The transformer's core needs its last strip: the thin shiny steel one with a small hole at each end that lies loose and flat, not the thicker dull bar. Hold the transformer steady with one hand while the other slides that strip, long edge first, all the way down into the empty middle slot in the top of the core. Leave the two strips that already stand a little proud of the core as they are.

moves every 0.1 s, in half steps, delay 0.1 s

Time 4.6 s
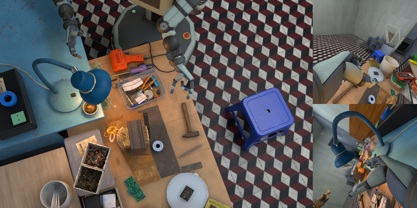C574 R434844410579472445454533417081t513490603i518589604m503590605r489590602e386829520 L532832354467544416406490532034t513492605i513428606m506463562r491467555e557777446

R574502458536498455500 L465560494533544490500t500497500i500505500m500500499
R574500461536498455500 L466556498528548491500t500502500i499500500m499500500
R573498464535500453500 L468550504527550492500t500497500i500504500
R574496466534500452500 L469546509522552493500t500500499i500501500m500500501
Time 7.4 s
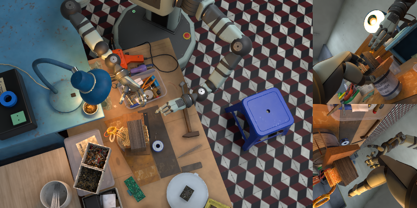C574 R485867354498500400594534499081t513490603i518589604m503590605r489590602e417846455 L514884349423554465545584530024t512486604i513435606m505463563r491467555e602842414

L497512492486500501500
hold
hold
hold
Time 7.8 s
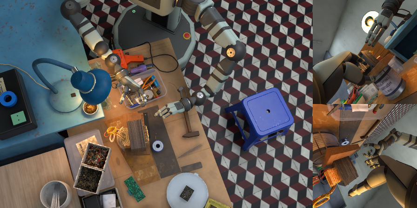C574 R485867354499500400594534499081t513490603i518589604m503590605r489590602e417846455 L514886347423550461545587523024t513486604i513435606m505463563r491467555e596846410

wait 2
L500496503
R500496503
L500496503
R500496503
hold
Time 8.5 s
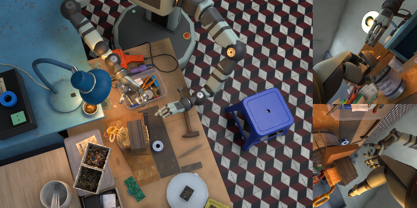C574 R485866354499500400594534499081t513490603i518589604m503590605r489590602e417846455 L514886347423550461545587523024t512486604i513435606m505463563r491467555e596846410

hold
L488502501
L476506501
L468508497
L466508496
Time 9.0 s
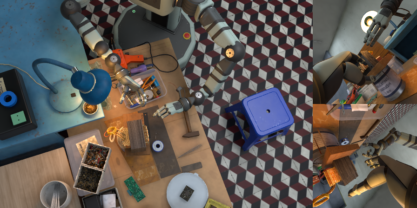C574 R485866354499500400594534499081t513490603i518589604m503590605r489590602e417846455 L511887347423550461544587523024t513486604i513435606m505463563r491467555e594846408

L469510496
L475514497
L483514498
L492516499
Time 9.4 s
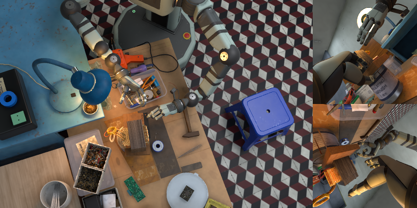C574 R485866354498500400594534499081t513490603i518589604m503590605r489590602e417846455 L505890346423550461544587523024t512486604i513435606m505463563r491467555e589848405

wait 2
Li500502500
Li500503499
L500502503
L499500506
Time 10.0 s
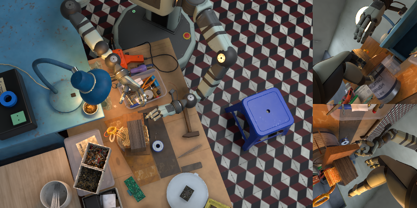C574 R485866354499500400594534499081t513490603i518589604m503590605r489590602e417846455 L504892346423550461544587523024t512486604i513434605m505463563r491467555e587849404

L499500511i500504500
R500498503 L498500514i500505500
L498500517
L496500518i501506500
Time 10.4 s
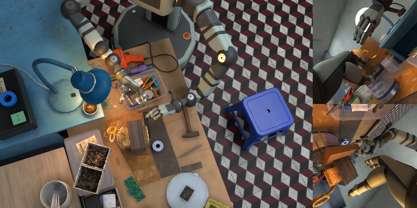C574 R485866354499500400594534499081t513490603i518589604m503590605r489590602e417846455 L504892347423550461544587523025t512486604i512433605m505463563r491467555e588849405

L496500518i501507500
L497500515
L497502512i501507500
L497502510i501508500
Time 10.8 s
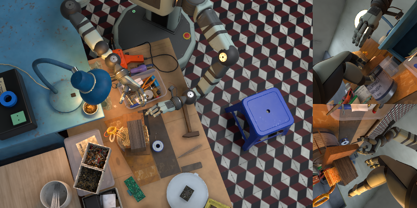C574 R485866354499500400594534499081t513490603i518589604m503590605r489590602e417846455 L503892350423550461544587523024t512486604i512434605m505463563r491467555e589849405

L499500506
L500492503
L500484503i501508499
L498486504i501507499
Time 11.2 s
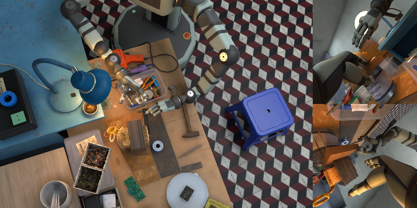C574 R485866354499500400594534499081t513490603i518589604m503590605r489590602e417846455 L503891351423550461544587523024t512486604i512436606m505463563r491467555e590848405

hold
Li500500499
Li500498500
L498496501498500501500t500499500i499500500
L496492505495500506500t500495500i499498501
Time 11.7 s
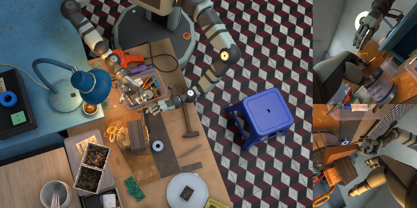C574 R485866354499500400594534499081t513490603i518589604m503590605r489590602e417846455 L503890351423550461545587523021t512486604i513441605m505463563r491467555e590847406

L494490509493500513500
L493490513491500517500t500495500i500499500
L492488516489500521500t500499500i500502500e486542495
L493492513489500519500t500496499i501507499m500500499e488540497
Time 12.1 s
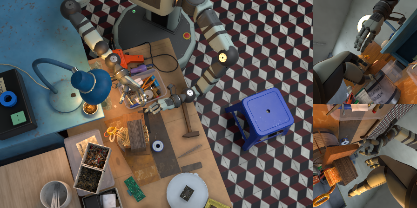C574 R485866354499500400594534499081t513490603i518589604m503590605r489590602e417846455 L502888353419542459537591519018t513481604i512439606m505463563r491467555e588850405

L494496509493500513500t500499500i500502500m500500499e493534500
L495498506i500501500m500500499e494518499
Lt500495499i500505499
Lt500500501i500501500m500500501
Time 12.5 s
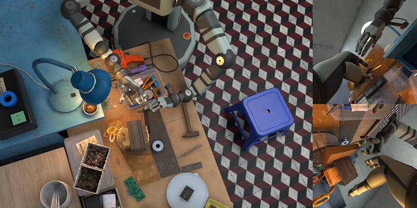C574 R485866354499500400594534499081t513490603i518589604m503590605r489590602e417846455 L501887354415531457527595515014t513479604i513442605m505463562r491467555e587857405

Lt500498500i500502500
Lt501493499i501507499m500500499r500499498
L501498502t500498500i500502500m500500501r500499500
L502498503t500496500i500503500m500500501r500500501
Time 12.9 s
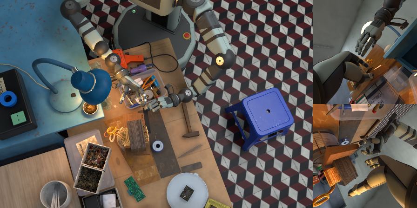C574 R485866354499500400594534499081t513490603i518589604m503590605r489590602e417846455 L501887354415531457527595515009t513476604i513445605m505464562r491466555e587857405

L502498503i500502501m500500501
Lt500497500e501504502
Lt500496500i500504500
Li500505500
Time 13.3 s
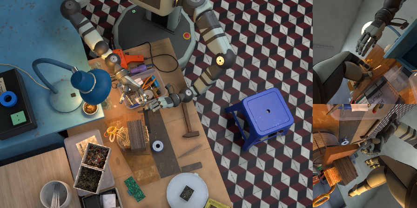C574 R485866354499500400594534499081t513490603i518589604m503590605r489590602e417846455 L501887354415531457527595515004t513473604i513449606m505464563r491466556e588857405

Lt499496500i500505500
Lt500496500i501505500
Lt500496500i501505499
Lt500496500
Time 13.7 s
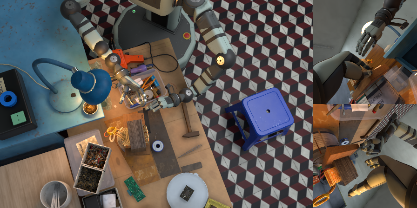C574 R485866354499500400594534499081t513490603i518589604m503590605r489590602e417846455 L501887354415531457527595515000t513468604i514454606m505464563r491466556e588857405

Lt500499500
Lt501495498i501506498m500500499r500500499
Lt501494497i501508497m500500497r500500497
L505496504t501493497
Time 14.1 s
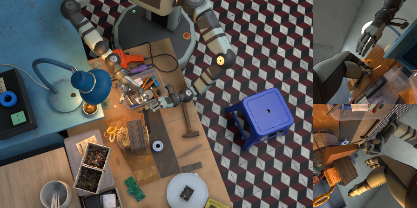C574 R485866354499500400594534499081t513490603i518589604m503590605r489590602e417846455 L501887354415531457527595515000t513467605i514456605m505464563r491466556e588857405

L514492509m500500497e519500511
L523482513499498496500m500500497r500500498e536490520
L524470512501498489500i501506498r500500498e545470526
L519458508503500480500m500500497r500500498e552450531
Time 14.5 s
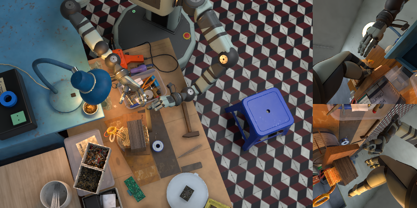C574 R485866354499500400594534499081t513490603i518589604m503590605r489590602e417846455 L504886355416532457528595515000t513466604i514457605m505463559r491466553e592856408

L512450503505500474500r500500498
L508446501507500467500
L504444499508500464500m500499498r500499498
L500444497508500464500
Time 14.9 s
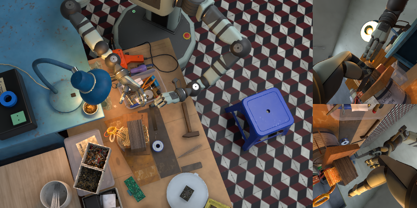C574 R485866354499500400594534499081t513490603i518589604m503590605r489590602e417846455 L508877356423548457545587517000t513466604i514457605m505463556r491466550e604845416

L495446494508500464500
L493450490506500462500
L490450487505500464500r500499499
L488450484506500462500
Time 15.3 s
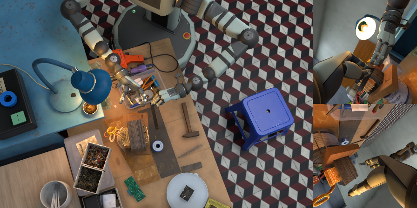C574 R485866354499500400594534499081t513490603i518589604m503590605r489590602e417846455 L508866354439568459567572521000t513466604i514457605m505462554r491465549e608838421

L489452483506498462500
R500500500 L487452483506498462500
R504508492 L481458479506498462500
R508518481e520528490 L471464472505498464500
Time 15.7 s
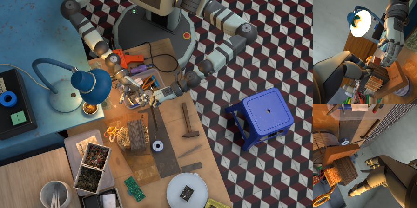C574 R485866354498500400594534499081t513490603i518589604m503590605r489590602e417846455 L506856350460584462583550524000t513466604i514457605m505462554r491464548e601823419

R513526470e532540483 L460472465505498464500e403428471
R514532462e543544480 L452480461505498464500
R514530452498500501500e553544480 L448486459505498464500
R510520447e560534479 L448486459504500466500
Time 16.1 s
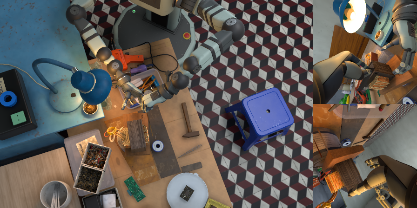C574 R488872348499500400594534499081t513490603i518589604m503590605r489590602e423853452 L499851343485593465593525526000t513466604i514457605m505462554r491464548e582808414

R505512448 L456494466504500472500
R503502455 L468502472503498480500
R501496469 L480512480
R501496482 L490514490
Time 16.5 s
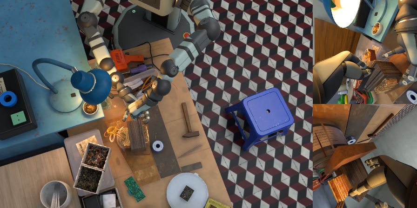C574 R489875336499500400594535499081t513490603i518589604m503590605r489590602e436857447 L490850336504595468596505527000t513466604i514457605m505462554r491464548e558802411

R500498493 L498508497
hold
hold
hold
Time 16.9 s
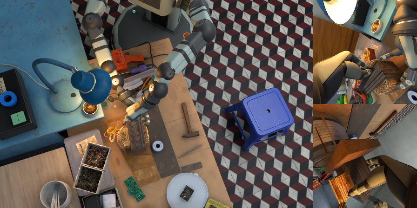C574 R489875333499500400594535499081t513490603i518589604m503590605r489590602e439856446 L489852334505595468596504528000t513466604i514457605m505462554r491464548e555804410

hold
Rt500501500i500499500m500499500r500499500
Rt500504501i500496501m500495500r500496500
Rt500504501i500495501r500495500
Rt500506501i500493501m500495500r500495500
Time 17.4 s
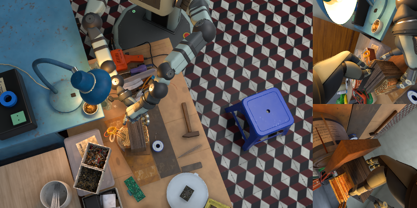C574 R489875333499500400594535499081t513492604i518586605m503587605r490587602e439856446 L489852334505595468596505528000t513466604i514457605m505462554r491464548e556804410

Rt500507500i500494500m500495500r500495500
Rt500506500i500495500m500495500r500495500
Rt500505500i500496500m500495500r500495500
Rt500499500i500499500m500495500r500495500
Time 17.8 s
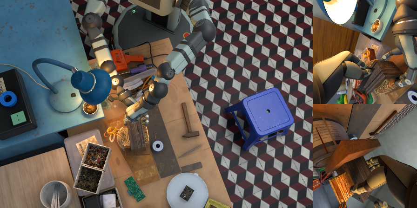C574 R489875333499500400594535499070t513498604i518580605m503582605r490581602e439856446 L489852334505595468596505528000t513466604i514457605m505462554r491464548e556804410

Rm500495500r500495500
Rm500495500r500495500
Rm500495500r500495500
Ri500501500m500495500r500495500
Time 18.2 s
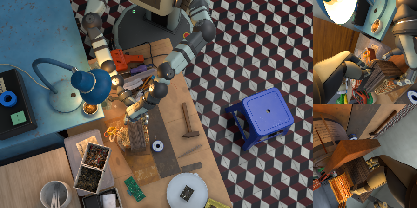C574 R489875334499500400594535499071t513496604i518579605m503579605r490575602e439856446 L489852334505595468596505528000t513466604i514457605m505462554r491464548e556804410

Rm500495500r500495500
Rm500495500r500495500
Rm500495500r500495500
Rm500495500r500495500
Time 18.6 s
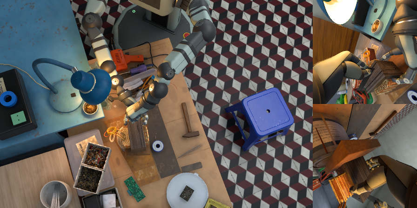C574 R489875333499500400594535499068t513496604i518580605m503574605r490569602e439856446 L489852334505595468596505528000t513466604i514457605m505462554r491464548e556804410

Rt499505501i500498500m500499500r500503500
Rt500512501i500494501m500498500
Rt500519501i500491501m500497500
Rt500519501i500490501m500494500
Ri500489500m500493499r500498500
Rt499517500
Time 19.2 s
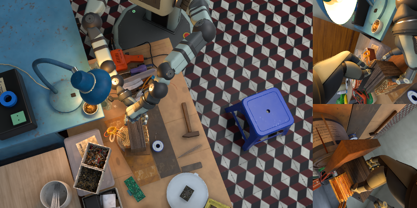C574 R489875334499500400594535499063t514500605i517578605m503573605r490570602e439856446 L489852334505595468596504528000t513466604i514457605m505462554r491464548e556804410

R501498502500500500500
Ri500490501r500500499
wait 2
L500500503500504503500
L501500502502508506500
L504504502503508510500
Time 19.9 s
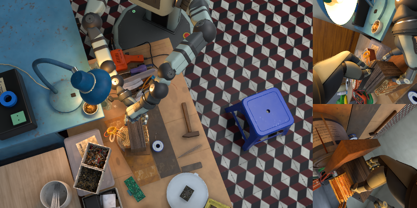C574 R489875333499500400594534499063t514500605i517578606m503573605r490570601e439856446 L489853334503595468596506526000t513466604i514457605m505462554r491464548e556804410

L504504502501510512500
L504504502501510512500
L504502502504510512500
L502504503503508510500
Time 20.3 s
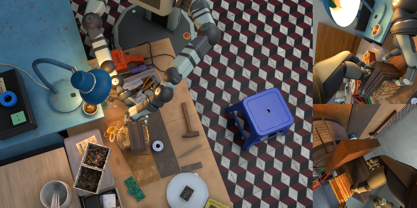C574 R489875333499500400594534499063t514500605i517578606m503573605r490570601e439856446 L489854334493595470597513519000t513466604i514457605m505462554r491464548e560807408

L501506502500506507500
L500508503
L500508503
Rt498517500m501494500r500500501 L500506503
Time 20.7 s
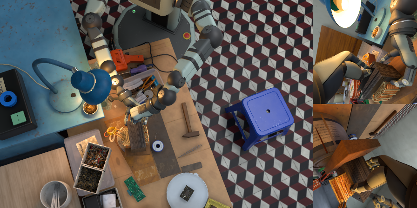C574 R489875333499500400594534499063t514500605i517578606m503573605r490570601e439856446 L490855334488595472597517516000t513466604i514457605m505462554r491464548e563810407

L500502503500498500500
L500500503500496500500
L500498503500496500500
L500498503500496500500
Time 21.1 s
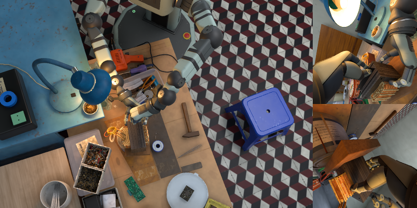C574 R489875333499500400594534499063t514500605i518578606m503573605r490570602e439856446 L490856334488595472597517518000t513466604i514457605m505462554r491464548e563810407

L501500504500496500500
L501500504500496500500
L501498502500496500500
L500498503500496500500
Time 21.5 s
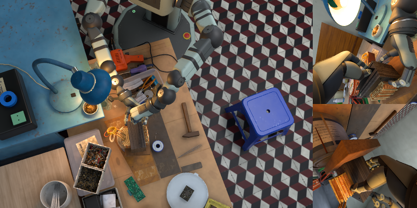C574 R489875333499500400594534499063t514500605i518578606m503573605r490570602e439856446 L490856334489595472596517520000t513466604i514457605m505462554r491464548e564810407

L498500504500496500500
L500500503500496500500
hold
Rt497517500 L500498503
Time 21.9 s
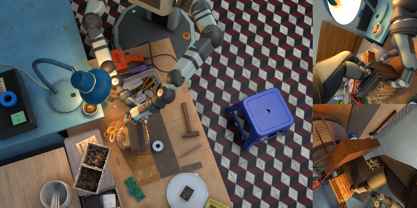C574 R489875333499500400594534499063t514500605i518578606m503573605r490570602e439856446 L490857334490595472596517523000t513466604i514457605m505462554r491464548e564809407

L500500503500502500500
L500500503500504500500
L498500501500506500500
hold
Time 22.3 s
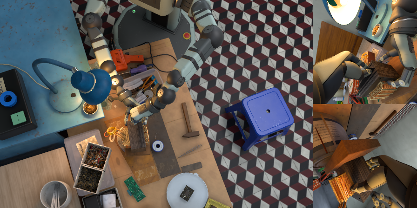C574 R489875333499500400594534499063t513500605i518578606m503573605r490570602e439856446 L490857334489595472596517521000t513466604i514457605m505462554r491464548e564810407

L500500503
hold
hold
L500500503497500500500
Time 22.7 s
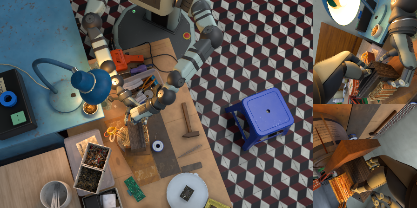C574 R489875333499500400594534499063t513500605i518578606m503573605r490570602e439856446 L490857334489595472596517520000t513466604i514457605m505462554r491464548e564810407

L500502503
L500504503
L498506501
L500506500
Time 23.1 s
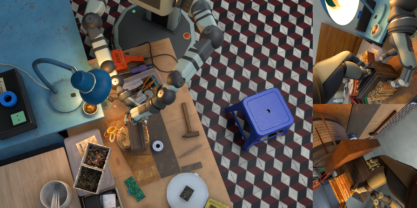C574 R489875333499500400594534499063t513500605i518578606m503573605r490570602e439856446 L490858334489595471596517520000t513466604i514457605m505462554r491464548e564810407

L500504500497500500500
L500502500
L500502503
hold
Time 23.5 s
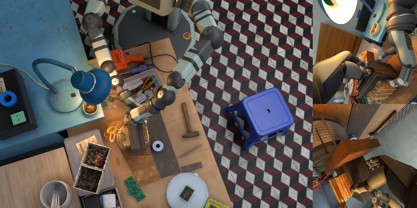C574 R489875333499500400594534499063t513500605i518578606m503573605r490570602e439856446 L490859333489595470596517520000t513466604i514457605m505462554r491464548e564811406

Lt500495499i501507498
hold
hold
Lt501496499i501506498
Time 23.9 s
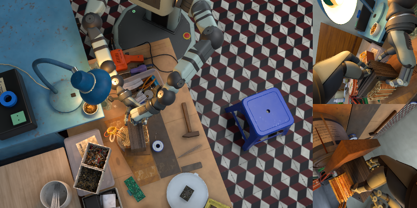C574 R489875333499500400594534499063t513500605i518578606m503573605r490570602e439856446 L490859333489595470596517520000t512466604i514457605m505462554r491464548e564811406

Lt500499499i500501499
Lt500500499i500499500
Lt500501500
Lt500501500i500498500
Lt500501500i499497500
Lt500504500i499493501
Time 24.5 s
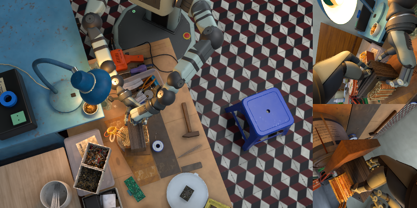C574 R489875333499500400594534499063t513500605i518578606m503573605r490570602e439856446 L490859333489595470596518520000t512467604i514457605m505462554r491464548e564811406

Lt500509500i498488499m500501502r500501502
Lt500511501i498486498m500501504r500501504
Lt500513501i499493498m500501506r500501505
L501500502t501513502i500498500m500502504r500501505
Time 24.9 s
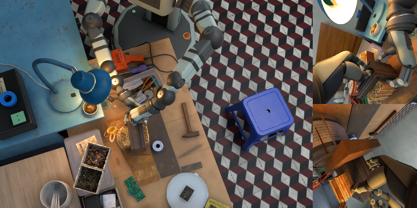C574 R489875333499500400594534499063t513500605i518578606m503573605r490570602e439856446 L490859333489595470596518520000t512469602i513449605m505463556r491465550e564811406

Lt501513502i500502501m500501503
R498498501 L502502503500500500500t501513503m500500502r500500502
Lt501514503
Lt501514503
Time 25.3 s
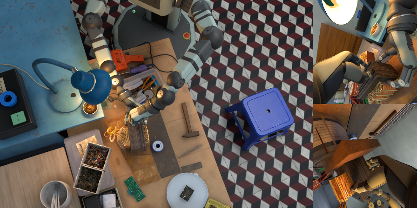C574 R489875333499500400594534499063t513500605i518578606m503573605r490570602e439856446 L489859333488595470596518519004t512472602i513447605m505465561r491466555e564811406

Lt501506501m500499501
hold
Lt501505501
Lt501504502
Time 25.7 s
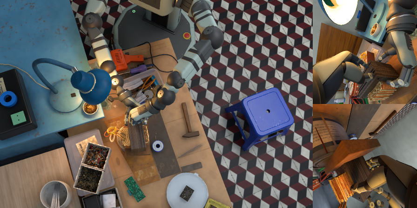C574 R489875333499500400594534499063t513500605i518578606m503573605r490570602e439856446 L490859333489595470596518519010t512478604i513447605m505464562r491466555e564811406

hold
hold
Lt501504501
hold
